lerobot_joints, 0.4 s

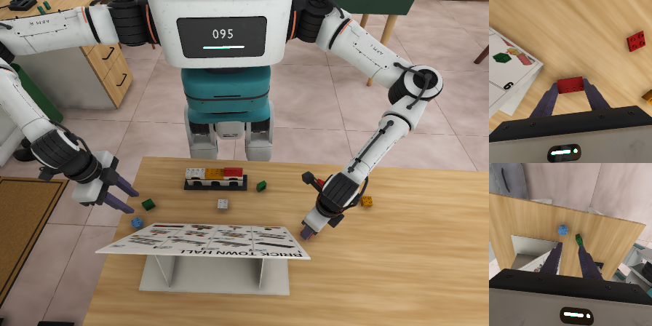R joints 103 69 -121 113 -85 63 -46, 399 -295 109, 1 20 -98, -100 7 0, 41. L joints 77 45 -101 91 80 -70 -92, 477 248 21, 0 0 -100, -64 77 1, 62. Torso joints 359. Base. Camera 706 16 741, -56 4 -83, 6 100 1
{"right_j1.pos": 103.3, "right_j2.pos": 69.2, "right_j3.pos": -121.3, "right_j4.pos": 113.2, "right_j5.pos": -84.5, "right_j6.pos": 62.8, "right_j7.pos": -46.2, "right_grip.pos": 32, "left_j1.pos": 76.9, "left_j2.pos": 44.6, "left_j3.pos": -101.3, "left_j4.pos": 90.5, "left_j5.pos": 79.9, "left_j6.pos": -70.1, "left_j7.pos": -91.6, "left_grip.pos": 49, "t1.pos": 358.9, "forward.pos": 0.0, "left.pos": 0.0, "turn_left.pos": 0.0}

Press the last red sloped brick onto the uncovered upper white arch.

{"right_j1.pos": 103.2, "right_j2.pos": 69.2, "right_j3.pos": -121.3, "right_j4.pos": 113.1, "right_j5.pos": -84.6, "right_j6.pos": 62.6, "right_j7.pos": -46.2, "right_grip.pos": 32, "left_j1.pos": 83.1, "left_j2.pos": 45.6, "left_j3.pos": -99.8, "left_j4.pos": 98.5, "left_j5.pos": 82.7, "left_j6.pos": -76.2, "left_j7.pos": -89.8, "left_grip.pos": 41, "t1.pos": 359.9, "forward.pos": 0.0, "left.pos": 0.0, "turn_left.pos": 0.0}
